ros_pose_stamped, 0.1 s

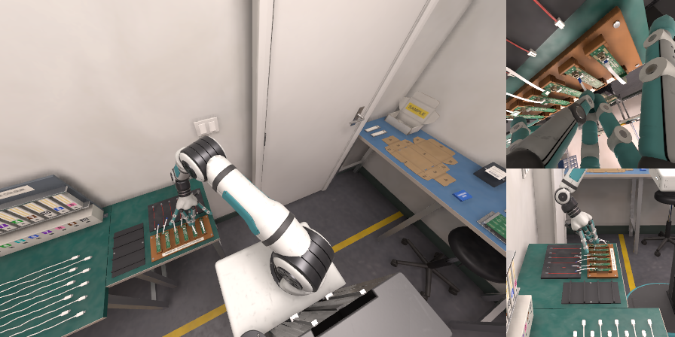R 464 299 867, -57 12 -81, -82 2 57, 0, tips 0 -5 150, 99 -32 140, 6 5 151, -6 5 151, -99 -32 140. Base. Camera 13 158 1731, 58 -26 -77, -40 -92 0
pose: {position: {x: 0.4637, y: 0.2986, z: 0.8671}, orientation: {x: 0.654, y: -0.692, z: -0.252, w: 0.172}}
gripper: {position: 0.0000}
thumb: {thumb_x: 0.0000, thumb_y: -0.0049, thumb_z: 0.1496}
index: {index_x: 0.0994, index_y: -0.0321, index_z: 0.1403}
middle: {middle_x: 0.0058, middle_y: 0.0055, middle_z: 0.1509}
ring: {ring_x: -0.0055, ring_y: 0.0053, ring_z: 0.1507}
little: {little_x: -0.0992, little_y: -0.0324, little_z: 0.1404}
base: {forward: 0.0000, left: 0.0000, turn_left: 0.000}

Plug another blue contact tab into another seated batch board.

pose: {position: {x: 0.4628, y: 0.2987, z: 0.8662}, orientation: {x: 0.654, y: -0.692, z: -0.252, w: 0.172}}
thumb: {thumb_x: 0.0000, thumb_y: 0.0051, thumb_z: 0.1450}
index: {index_x: 0.1039, index_y: -0.0335, index_z: 0.1365}
middle: {middle_x: -0.0016, middle_y: -0.0018, middle_z: 0.1467}
ring: {ring_x: 0.0012, ring_y: -0.0014, ring_z: 0.1469}
little: {little_x: -0.1037, little_y: -0.0340, little_z: 0.1367}
